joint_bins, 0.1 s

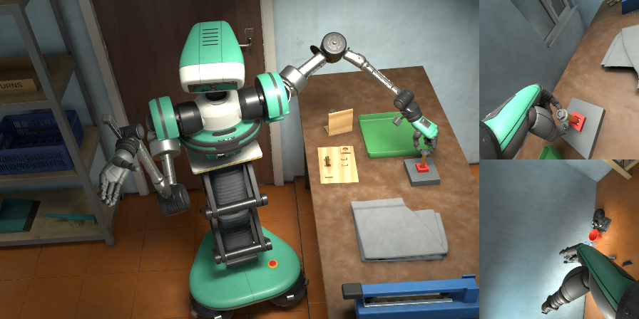R joints 64 2 16 126 -11 -96 101, 515 -365 565, 96 23 17, 28 -88 -39, 96, tips 15 -12 123, 21 106 124, 4 106 125, -13 107 122, -28 104 102. L joints 53 123 -81 92 105 -24 11, 262 732 129, 2 2 -100, -77 -64 -2, 18, tips 15 -24 124, 15 -69 126, 6 -44 71, -10 -40 63, -22 -40 57. Torso joints 270. Base. Camera 1652 -223 1574, -74 13 -67, 25 96 -10

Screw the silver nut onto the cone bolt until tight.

128 128 128 128 128 128 128 255 128 128 128 128 128 128 128 128 128 128 128 128 128 128 128 108 131 138 133 100 127 183 44 128 128 128 128 128 128 128 128 128 128 128 129 128 128 129 128 128 128 128
